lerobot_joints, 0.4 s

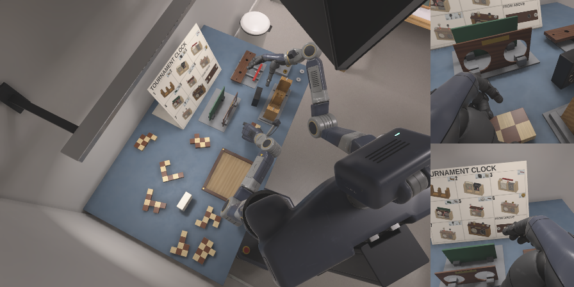R joints 6 50 2 66 45 -89 -1, 623 -101 254, -19 62 -76, 95 30 0, 96, tips 15 -12 123, 21 106 124, 4 106 125, -13 107 122, -28 104 102. L joints 9 14 -64 88 -29 -69 110, 474 -38 41, 32 -43 -84, -80 -61 0, 42, tips 15 -8 124, 15 -85 125, 6 -44 74, -10 -40 66, -22 -39 60. Torso joints 639. Base. Camera 95 371 1208, 30 -16 -94, -41 -91 2
{"right_j1.pos": 6.2, "right_j2.pos": 50.5, "right_j3.pos": 2.4, "right_j4.pos": 65.8, "right_j5.pos": 44.6, "right_j6.pos": -89.2, "right_j7.pos": -1.1, "right_grip.pos": 100, "right_thumb_x.pos": 14.9, "right_thumb_y.pos": -12.1, "right_thumb_z.pos": 123.1, "right_index_x.pos": 21.1, "right_index_y.pos": 105.7, "right_index_z.pos": 124.2, "right_middle_x.pos": 4.0, "right_middle_y.pos": 106.3, "right_middle_z.pos": 125.3, "right_ring_x.pos": -12.5, "right_ring_y.pos": 106.7, "right_ring_z.pos": 121.6, "right_little_x.pos": -28.1, "right_little_y.pos": 104.4, "right_little_z.pos": 102.2, "left_j1.pos": 9.4, "left_j2.pos": 13.6, "left_j3.pos": -63.9, "left_j4.pos": 88.5, "left_j5.pos": -29.1, "left_j6.pos": -69.3, "left_j7.pos": 109.6, "left_grip.pos": 43, "left_thumb_x.pos": 14.8, "left_thumb_y.pos": -8.0, "left_thumb_z.pos": 124.1, "left_index_x.pos": 14.8, "left_index_y.pos": -85.4, "left_index_z.pos": 125.3, "left_middle_x.pos": 6.3, "left_middle_y.pos": -43.7, "left_middle_z.pos": 74.4, "left_ring_x.pos": -9.9, "left_ring_y.pos": -40.1, "left_ring_z.pos": 66.1, "left_little_x.pos": -21.5, "left_little_y.pos": -39.3, "left_little_z.pos": 59.7, "t1.pos": 639.5, "forward.pos": 0.0, "left.pos": 0.0, "turn_left.pos": 0.0}

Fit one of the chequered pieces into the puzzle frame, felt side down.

{"right_j1.pos": 6.2, "right_j2.pos": 50.5, "right_j3.pos": 2.4, "right_j4.pos": 65.8, "right_j5.pos": 44.6, "right_j6.pos": -89.2, "right_j7.pos": -1.1, "right_grip.pos": 100, "right_thumb_x.pos": 14.9, "right_thumb_y.pos": -12.0, "right_thumb_z.pos": 123.1, "right_index_x.pos": 21.1, "right_index_y.pos": 105.6, "right_index_z.pos": 124.2, "right_middle_x.pos": 3.9, "right_middle_y.pos": 106.3, "right_middle_z.pos": 125.3, "right_ring_x.pos": -12.6, "right_ring_y.pos": 106.7, "right_ring_z.pos": 121.6, "right_little_x.pos": -28.1, "right_little_y.pos": 104.3, "right_little_z.pos": 102.2, "left_j1.pos": 9.0, "left_j2.pos": 12.8, "left_j3.pos": -63.9, "left_j4.pos": 85.3, "left_j5.pos": -30.7, "left_j6.pos": -66.5, "left_j7.pos": 111.8, "left_grip.pos": 43, "left_thumb_x.pos": 14.6, "left_thumb_y.pos": -7.9, "left_thumb_z.pos": 124.3, "left_index_x.pos": 14.7, "left_index_y.pos": -85.6, "left_index_z.pos": 125.2, "left_middle_x.pos": 6.3, "left_middle_y.pos": -44.1, "left_middle_z.pos": 74.2, "left_ring_x.pos": -10.0, "left_ring_y.pos": -40.2, "left_ring_z.pos": 66.5, "left_little_x.pos": -21.2, "left_little_y.pos": -39.3, "left_little_z.pos": 60.0, "t1.pos": 639.5, "forward.pos": 0.1, "left.pos": 0.0, "turn_left.pos": 0.0}
